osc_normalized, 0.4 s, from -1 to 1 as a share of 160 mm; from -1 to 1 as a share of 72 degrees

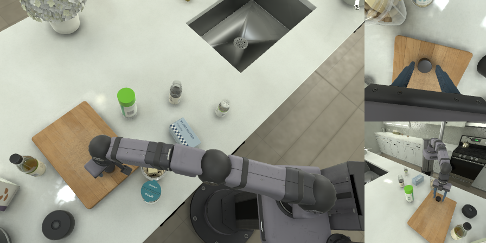R 675 -106 47, 10 -1 -99, 64 76 5, 66. Camera 499 86 1024, -9 -37 -93, -99 -2 11

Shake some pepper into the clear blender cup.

[-0.049, 0.004, 0.399, 0.000, 0.000, 0.000, -0.22]
